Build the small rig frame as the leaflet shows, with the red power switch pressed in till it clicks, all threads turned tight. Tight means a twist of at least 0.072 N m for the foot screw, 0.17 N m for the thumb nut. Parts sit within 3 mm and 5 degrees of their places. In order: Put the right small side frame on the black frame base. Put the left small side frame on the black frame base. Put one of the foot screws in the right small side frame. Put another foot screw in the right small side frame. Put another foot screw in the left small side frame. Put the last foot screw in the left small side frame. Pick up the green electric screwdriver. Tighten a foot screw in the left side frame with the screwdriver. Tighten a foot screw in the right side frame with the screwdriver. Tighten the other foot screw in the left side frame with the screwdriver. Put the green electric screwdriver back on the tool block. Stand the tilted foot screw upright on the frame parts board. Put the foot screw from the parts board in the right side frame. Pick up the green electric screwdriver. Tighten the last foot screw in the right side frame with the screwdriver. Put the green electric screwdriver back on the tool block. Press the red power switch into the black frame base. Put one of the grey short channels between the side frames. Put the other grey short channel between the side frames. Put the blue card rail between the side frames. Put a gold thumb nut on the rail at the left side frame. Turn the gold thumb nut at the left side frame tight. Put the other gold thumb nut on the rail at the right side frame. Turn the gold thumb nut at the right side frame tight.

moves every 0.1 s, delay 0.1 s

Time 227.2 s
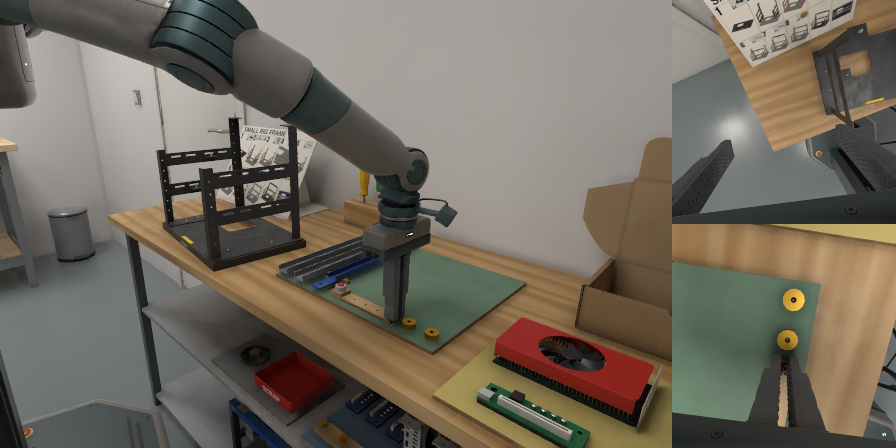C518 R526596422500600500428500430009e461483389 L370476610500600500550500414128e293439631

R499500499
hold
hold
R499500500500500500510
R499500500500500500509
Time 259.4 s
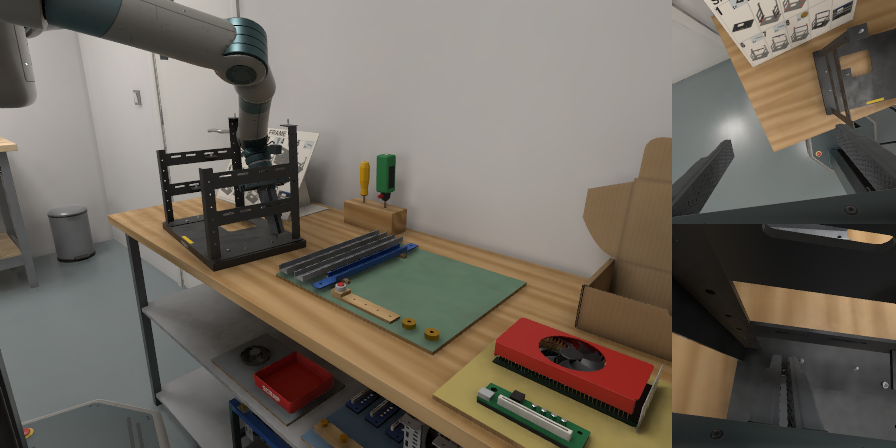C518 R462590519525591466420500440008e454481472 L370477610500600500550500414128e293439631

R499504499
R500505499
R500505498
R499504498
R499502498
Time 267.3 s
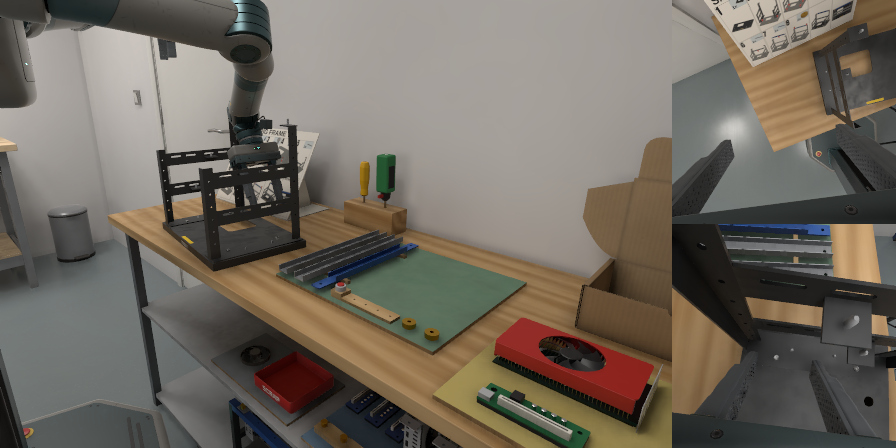C518 R454570523526591467420500440065e456468473 L369477610500600500550500414128e293439631

R475428500
R481428492e505451494 Le503500500
R492431478
R503437465
R517448453
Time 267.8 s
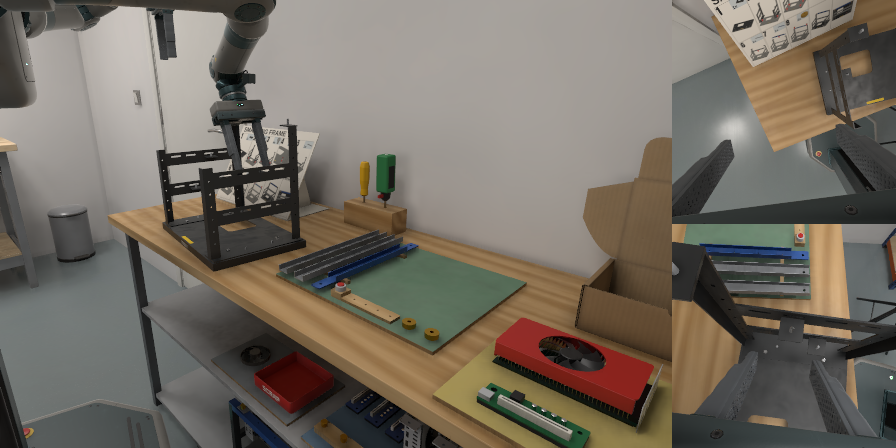C518 R448543520526591467420501440065e459449468 L369477610500600500550500413128e293439631

R528459446
R539471443
R547480444500498500500
R555489449500490500500
R560496454500480501500
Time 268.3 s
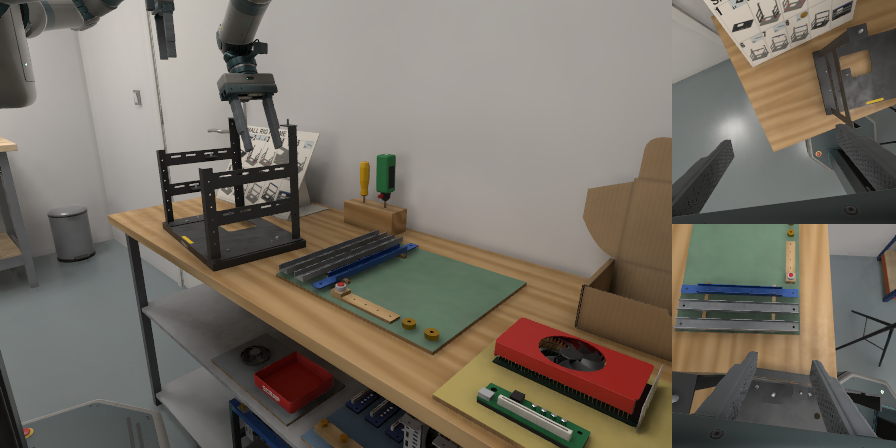C518 R463531499527591468422501438065e466440444 L370476610500600500550500414128e293439631

R565503460500470501500e508495439
R567508465500464500500e506500437
R568512469500460500500e503502439
R569515471500459500500
R569516472500458500500
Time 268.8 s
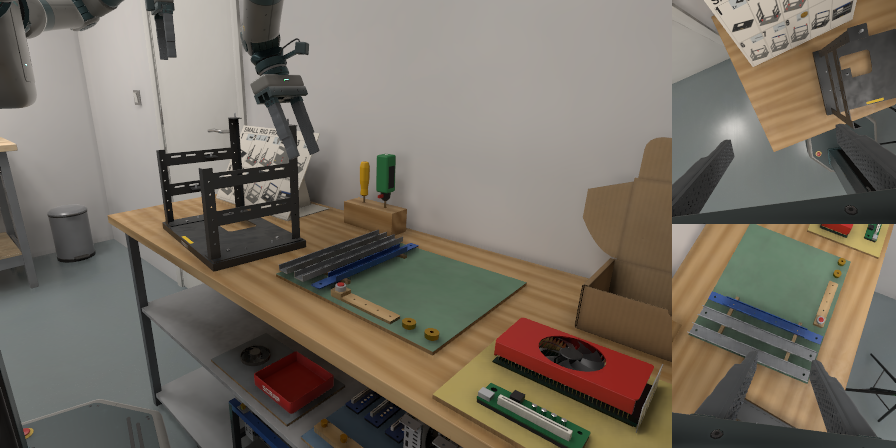C518 R488534486537591483458500409065e469439419 L369477610500600500550500414128e293439631

R569516473500458501500
R568517473501458501500
R567516474501458500500
R561515475501461500500
R552512479500467499500e495509473
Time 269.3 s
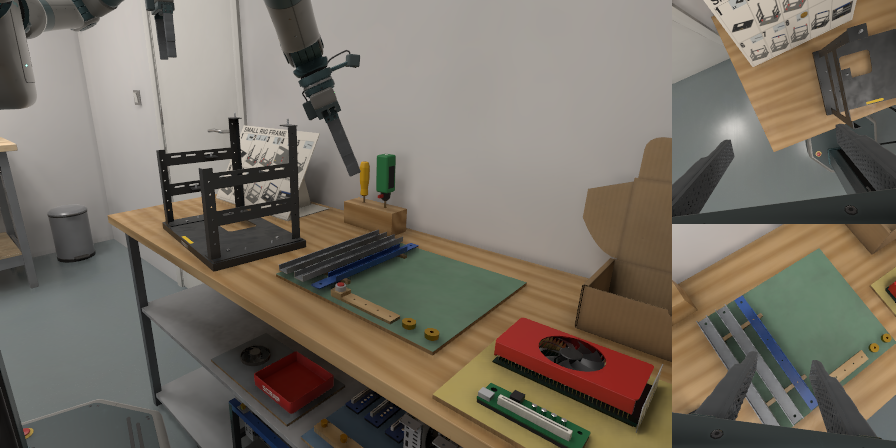C518 R512541477539592503507500400065e467443401 L370476610500600500550500414128e293439631

R535508485500478499500
hold
hold
R501499499501498500500
hold
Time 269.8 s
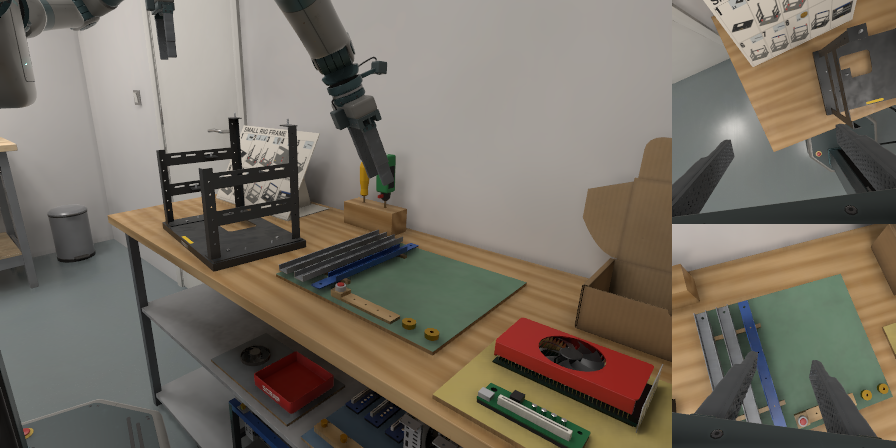C518 R524543473537592512531500405065e466446394 L370476610500600500550500414128e293439631

hold
R500499499500500500500
hold
R499499500 B500500501
B500499508
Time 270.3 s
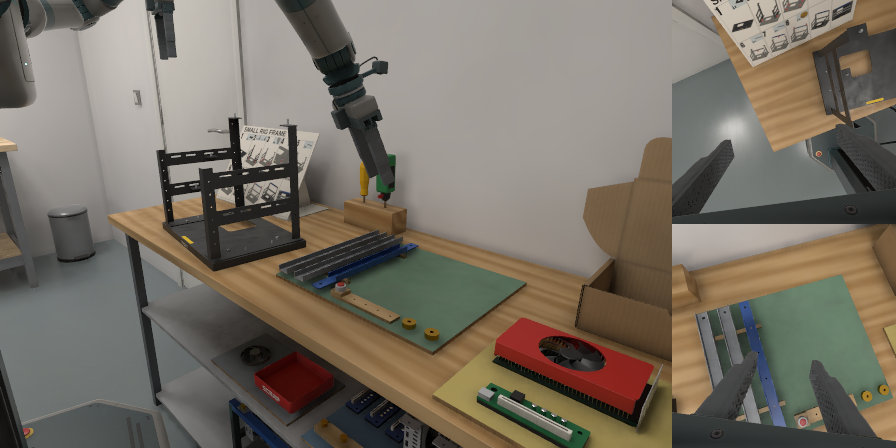C518 R524543473537592513532500405065e466446394 L370476610500600500550500414128e293439631

B500498522
B500496538
B500494552
B501492562
B501492569
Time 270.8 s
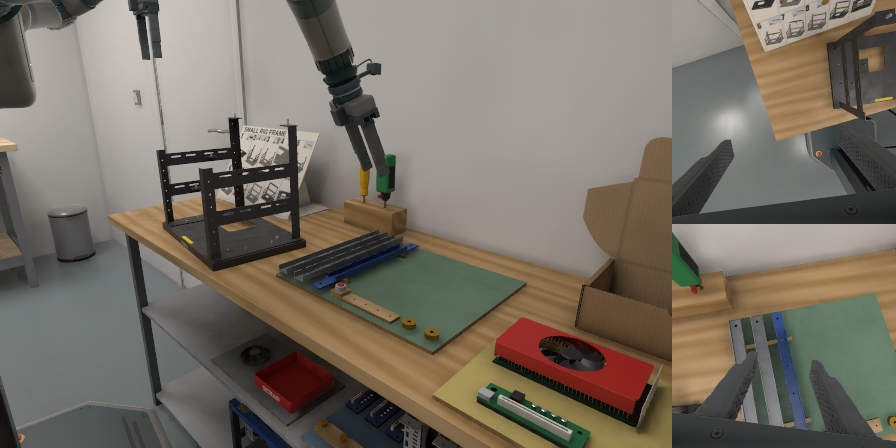C518 R522543497535592517543500410065e473446408 L352476614500600500561500420128e277439626

B501492572
B501492571
B501492566
B500494557
B500495545
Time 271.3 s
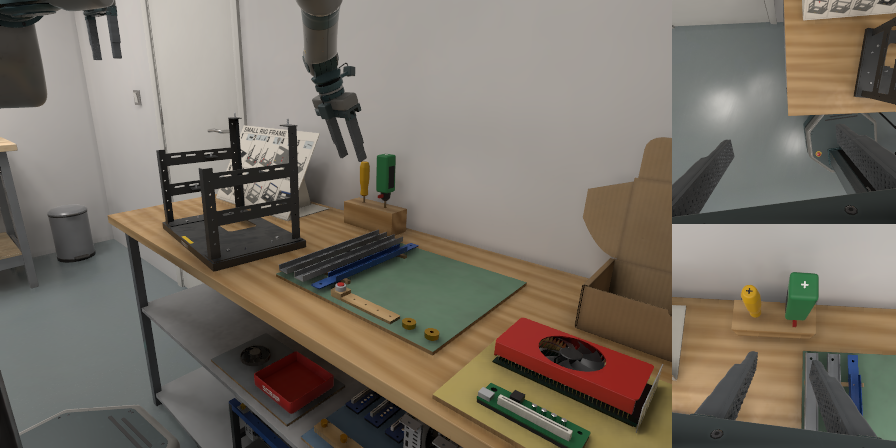C518 R510543544530592525564500423065e485446446 L317477615500600500578500438128e240439607

B500497530
B500498514
hold
hold
hold
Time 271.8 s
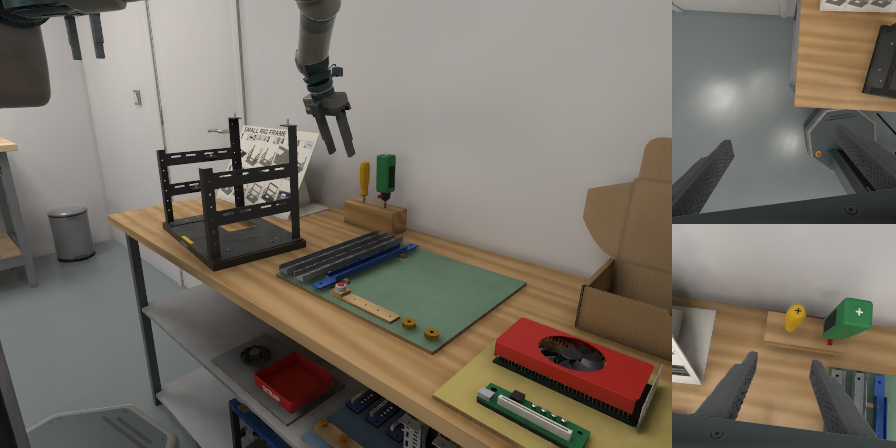C518 R505543557528592527570500428065e487446460 L306476613500600500583500444128e228439598

hold
hold
R511493496
R524486492
R539478488
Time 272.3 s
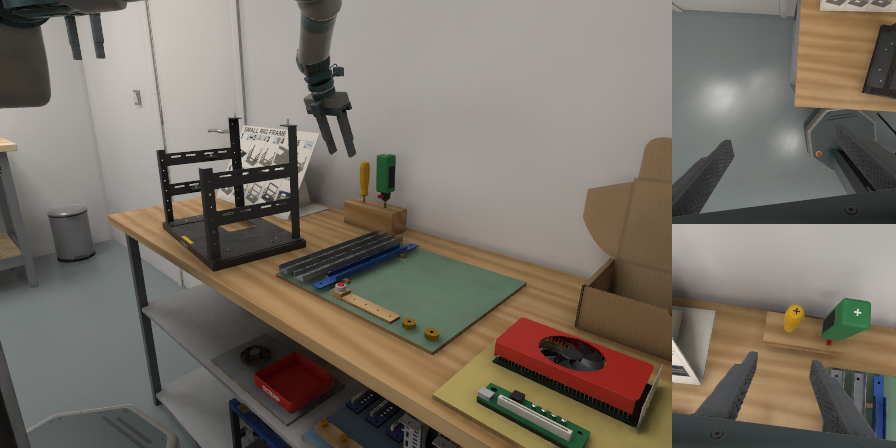C518 R507542556528592527570500428065e487445459 L306477613500600500583500444128e228439598

R548473486
R555471485
R555474486
R548489491
R537505497
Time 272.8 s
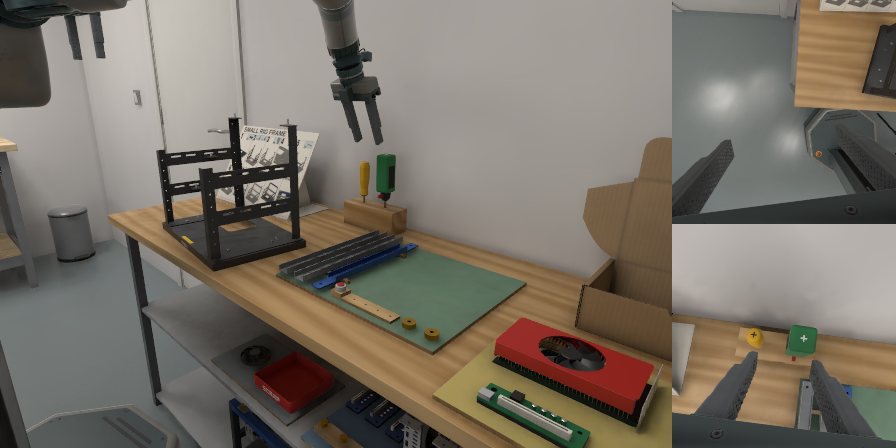C518 R527533551528592527570500428065e488444454 L306476613500600500583500444128e228439598

R523511501
R512509501
hold
hold
hold
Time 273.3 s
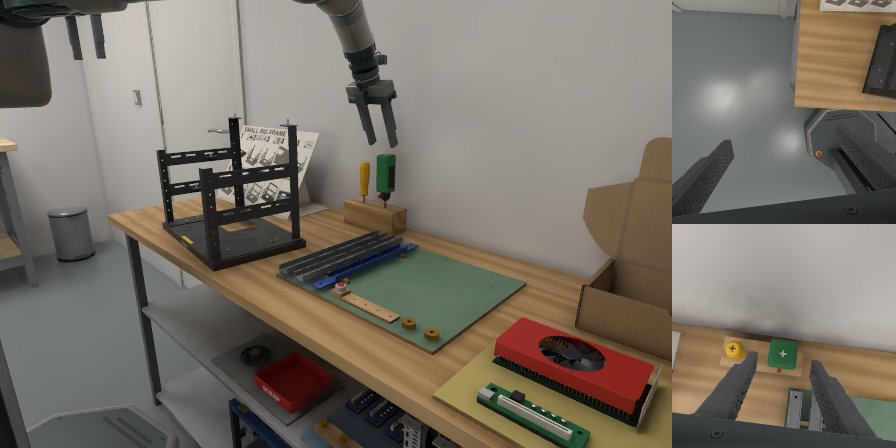C518 R533536552528592527570500428065e488447456 L307477613500600500583500444128e228439598

hold
hold
hold
R499499500
R498499500
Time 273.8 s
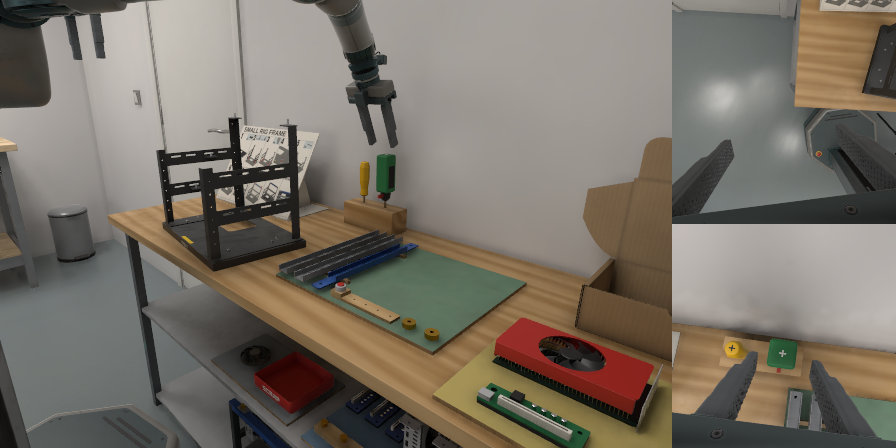C518 R533536551528592527570500428065e488447456 L306476613500600500583500444128e228439598

R498499500
hold
hold
hold
R502511503
R505522506500501500500e497511519
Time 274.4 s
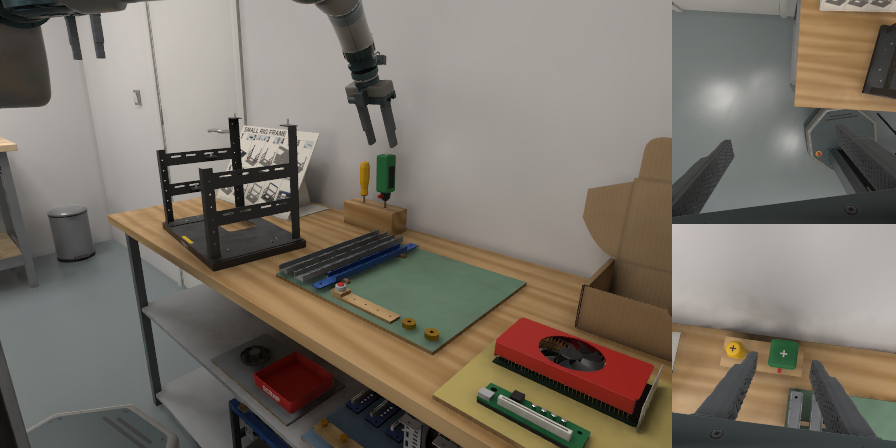C518 R533536552528592527570500428065e488447456 L306476613500600500583500444128e228439598

R507530508
R508529509
R508527507
R507524507
R505517503
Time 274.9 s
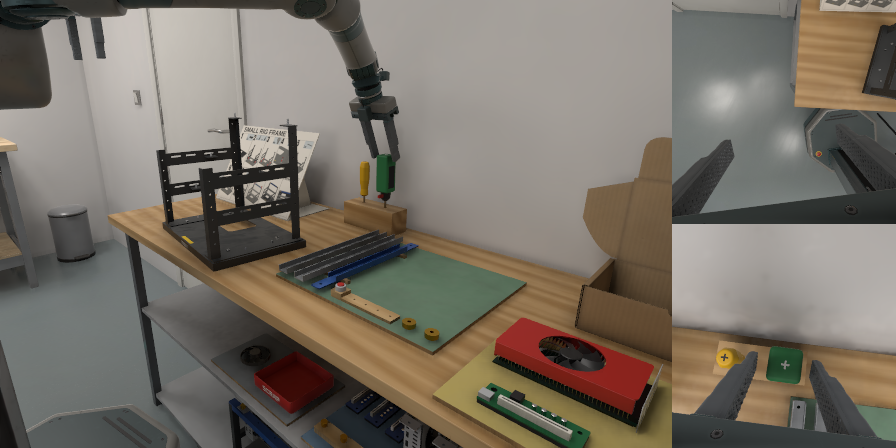C518 R536547555528592527569500428065e487452463 L307476613500600500583500444128e228439598

hold
R501503500
hold
hold
hold
R499499499500500500460
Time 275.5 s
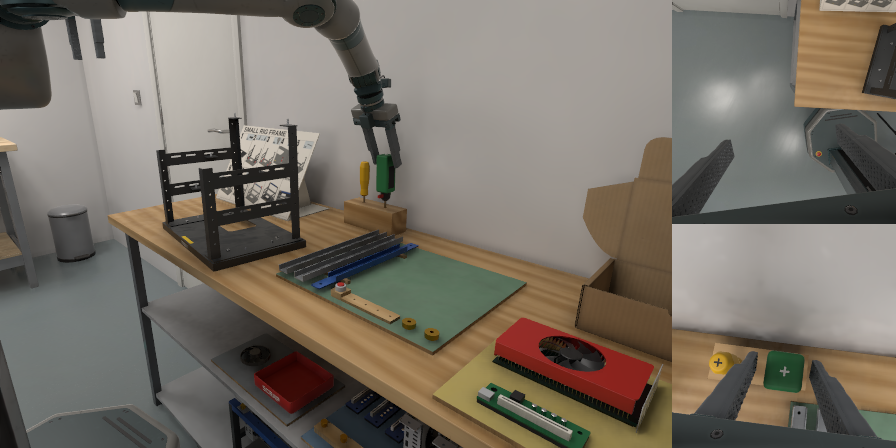C518 R537551556528592527569500428065e486455465 L306476613500600500583500444128e228439598

R499499499500500500460
R499499499500500500460
R499499499500500500490
R499499499500500500490
R499499499500500500490
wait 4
R499487499
R499475499
R499461499
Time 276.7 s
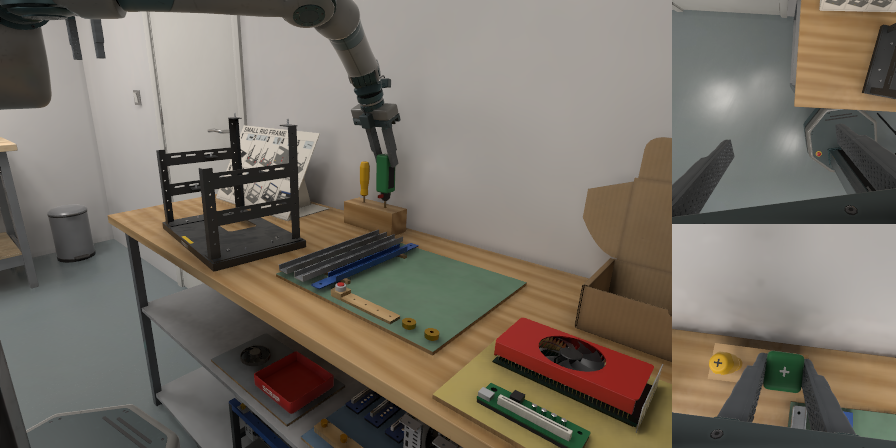C518 R537550556528592527569500428041e486454465 L307477613500600500583500444128e228439598

R499453499
R498450498
R496450498
R483455496
R468462494e500473484
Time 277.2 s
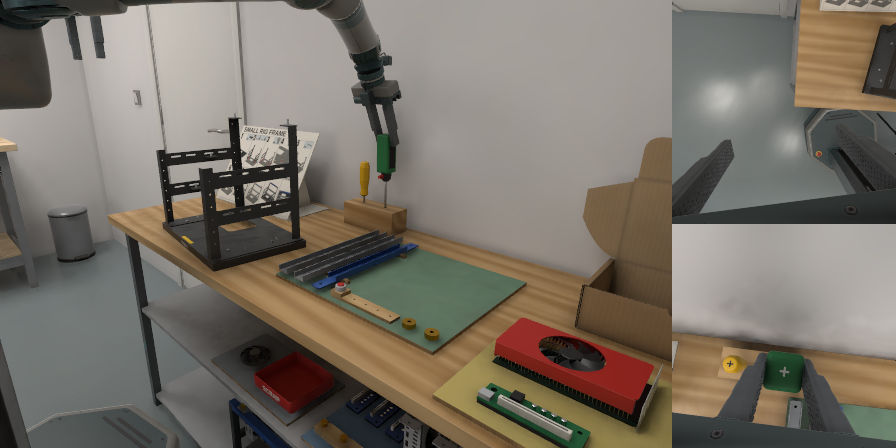C518 R537535556528592527569500428041e487448462 L306476613500600500583500444128e228439598

R449473490
R436482488
R428490485
R424493486
R424496487
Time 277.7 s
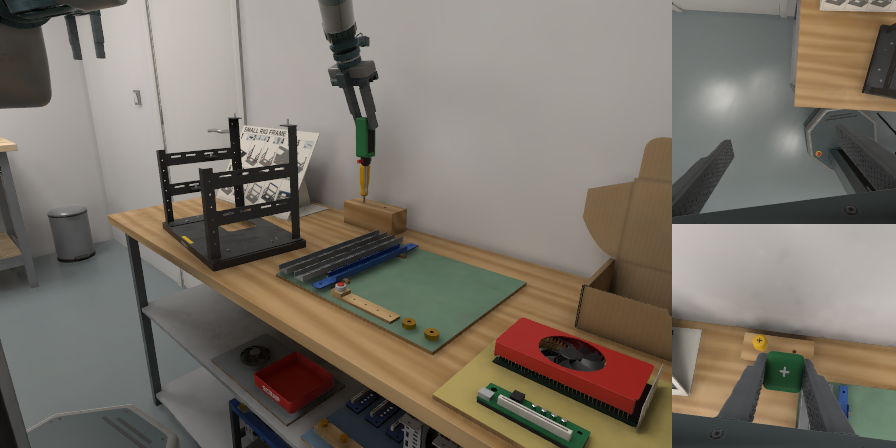C518 R516524552529592527569500428041e487437452 L306476613500600500583500444128e228439598

R424497490500501500500
R427499491500505500500e497491511
R432499494500510500500e496491520
R443500495501521500500e494491531
R453500496501531500500e491493543
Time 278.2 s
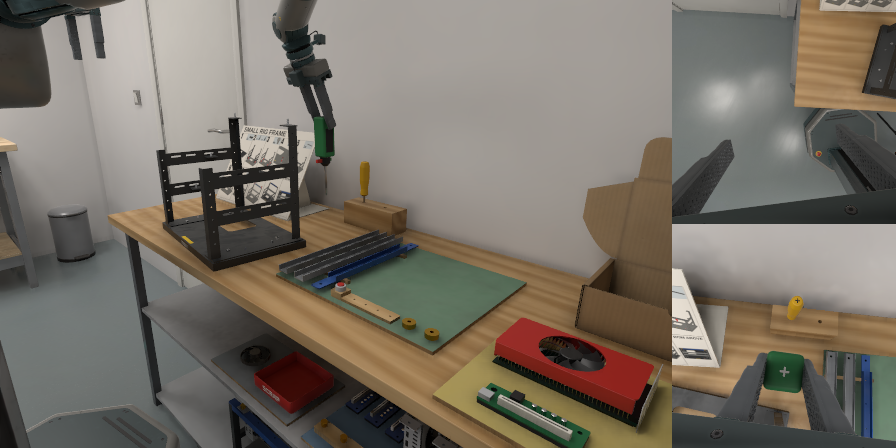C518 R489524549531592525564499423041e486434455 L306476613500600500583500444128e228439598

R461501495501538500500e489494548
R464501495501542499500e487496552
R466502493501543499500e485498552
R466503491501543498500e484501551
R466505487501543498500e484502546
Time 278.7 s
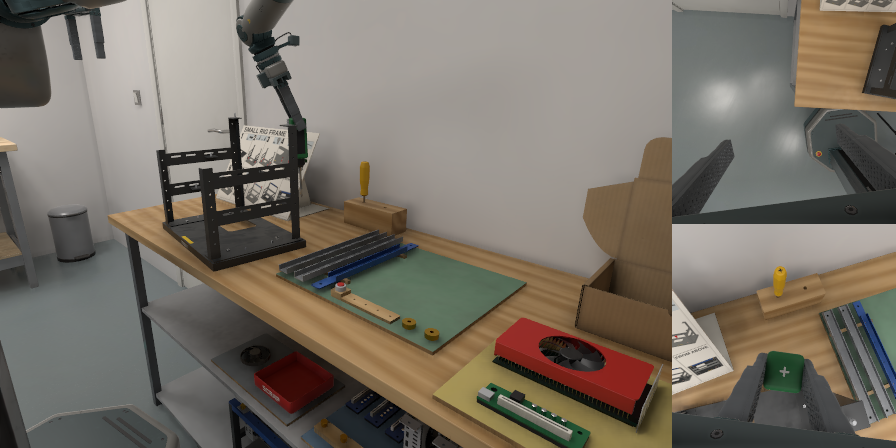C518 R475525548539591510524500403041e483432469 L306477613500600500583500444128e228439598

R467506483501543498500
R471508478501543498500
R475510473500543499500
R481512469500542499500
R487512466500542499500
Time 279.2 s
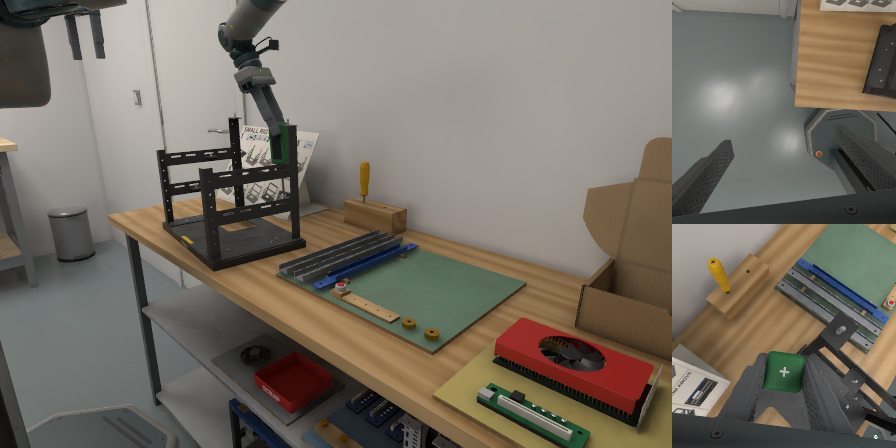C518 R462528540539590484461501408041e478435485 L306477613500600500583500444128e228439598

R491513464500541498500e503513499
R494516462499538498500e505512494
R498523463499527499500
R501529466
R502524475
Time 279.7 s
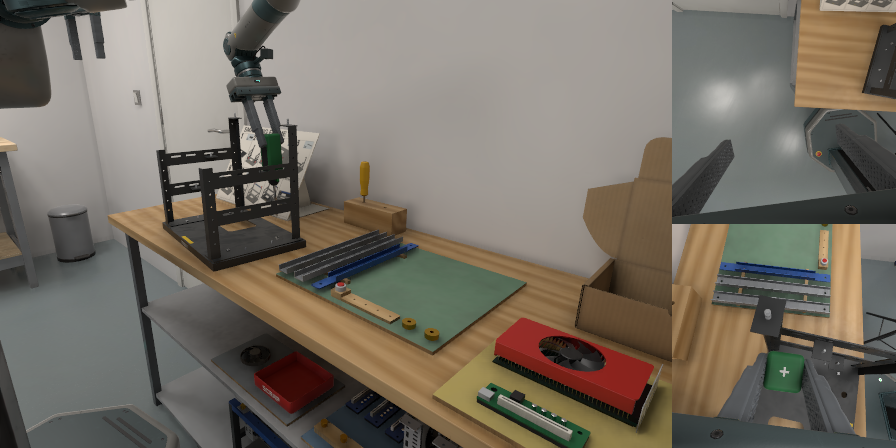C518 R459535527529590466422501437041e480441482 L306477613500600500583500444128e228439598

R502514485500502500500
hold
hold
hold
hold
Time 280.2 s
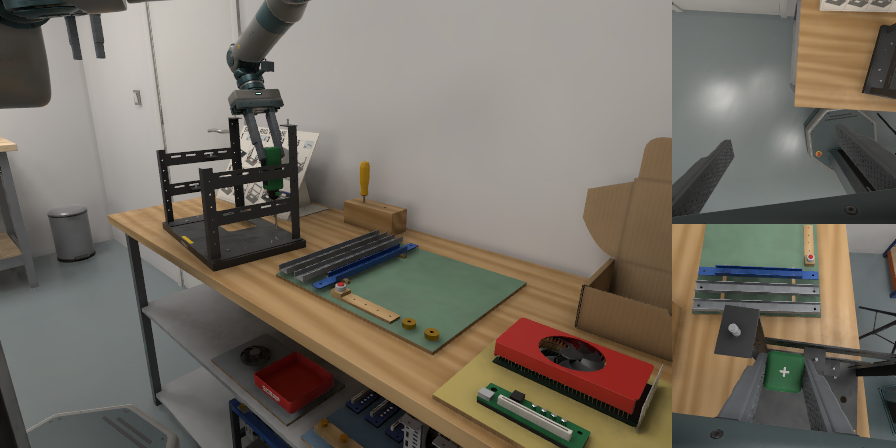C518 R460541522527590465420501440041e481443480 L306476613500600500583500444128e228439598

hold
hold
R500498498
hold
R500498498
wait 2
R500502498
R500506498
R500510498
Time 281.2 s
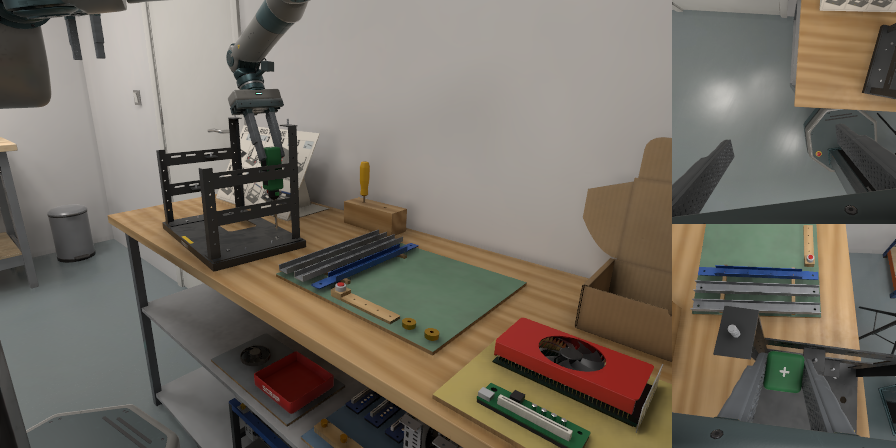C518 R460541522527590465420501440041e481444480 L306477613500600500583500444128e228439598

R500510498
R500509498
R500508498
R500508499
R500507499
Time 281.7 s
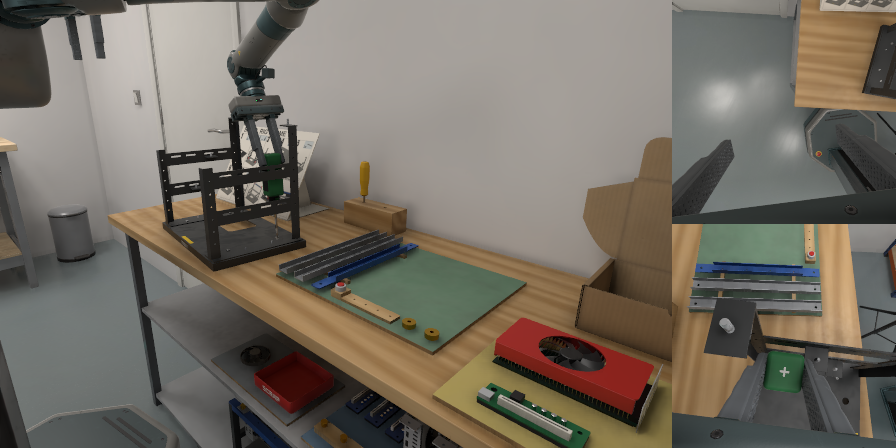C518 R460545522527590465420501440041e481446480 L306477613500600500583500444128e228439598

hold
hold
R501506498
hold
hold
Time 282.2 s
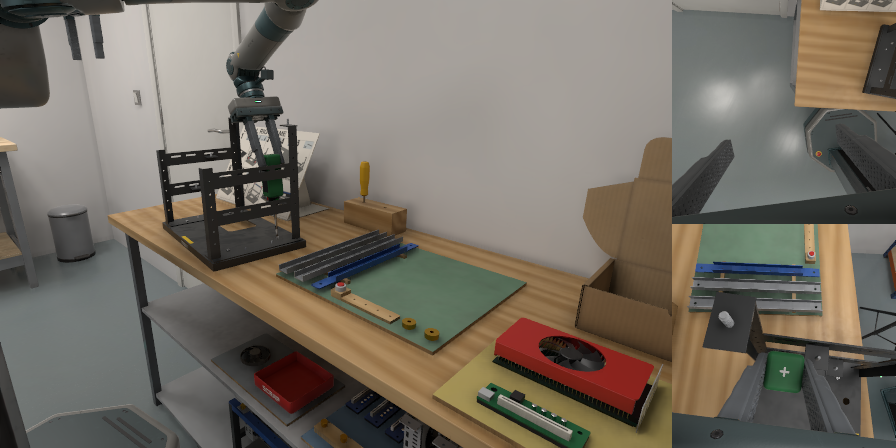C518 R460545522528589464420501440041e481446481 L306477613500600500583500444128e228439598

R501506497
hold
R501506497
hold
R501506497
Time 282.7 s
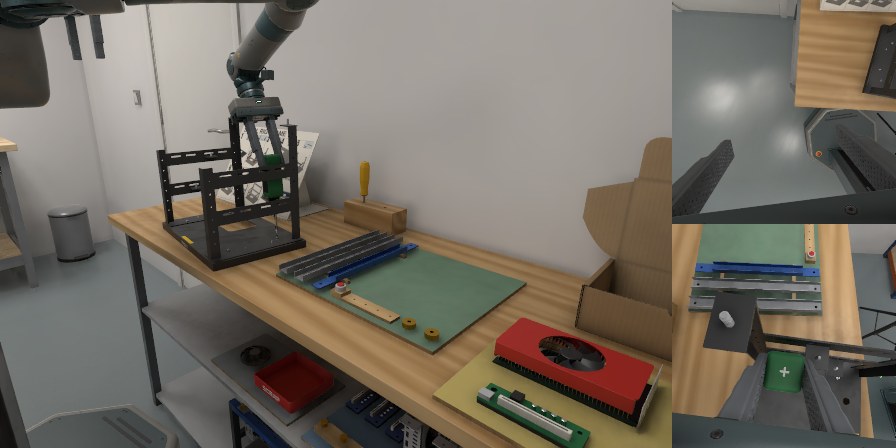C518 R460545522528589465420501440041e481446481 L306477613500600500583500444128e228439598

hold
hold
R501506497
hold
hold
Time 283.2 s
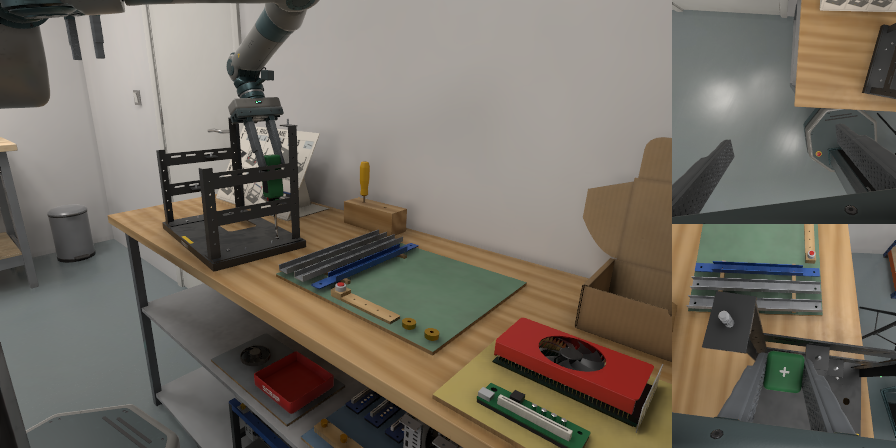C518 R460546522528589465420501440041e481447481 L306477613500600500583500444128e228439598

hold
hold
hold
hold
hold
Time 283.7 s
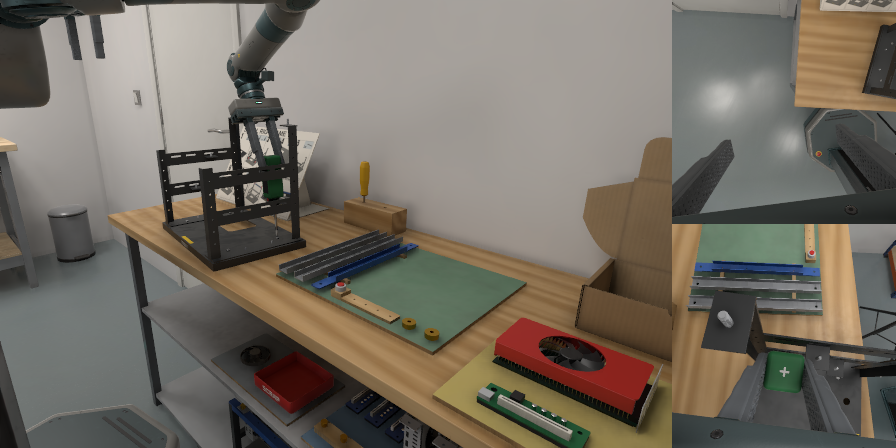C518 R460546522528589465420501440041e481447481 L306477613500600500583500444128e228439598

R501505498
hold
hold
hold
hold
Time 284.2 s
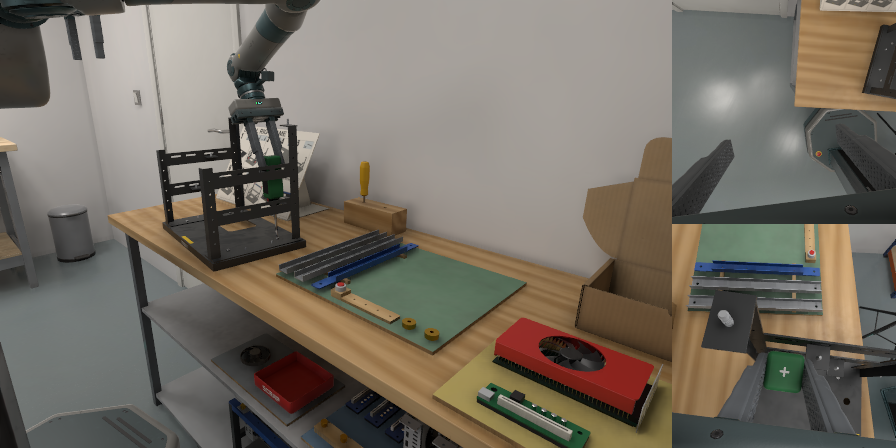C518 R460546522528589465420501440041e481447481 L306477613500600500583500444128e228439598

hold
R500505497
hold
hold
hold
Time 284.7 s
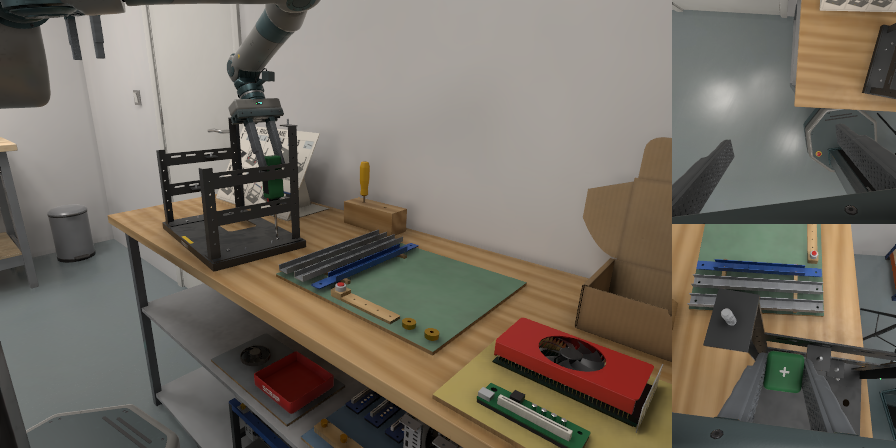C518 R460546522528589465421500438041e481447482 L306477613500600500583500444128e228439598

hold
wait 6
R501502497
R501499497501500500500
R501498497501497500500
R501496498501494500500
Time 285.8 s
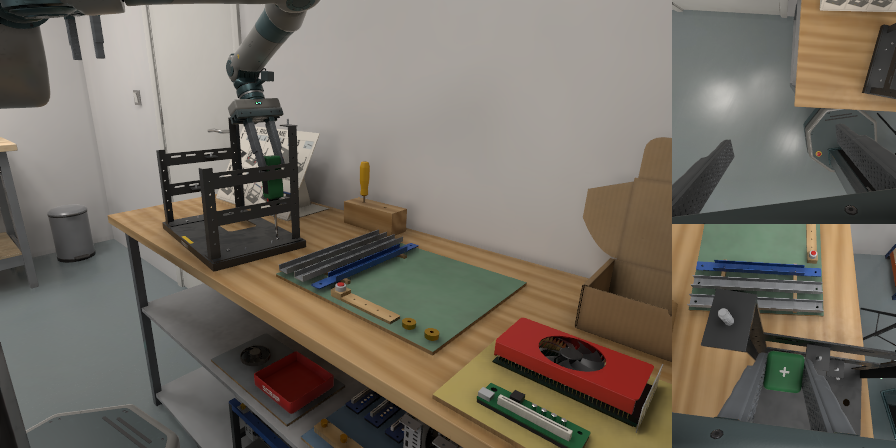C518 R460546522528589465421501438041e481447481 L306477613500600500583500444128e228439598

R501494498
R500490499500496500500
R500486499
R499484499
R499487499
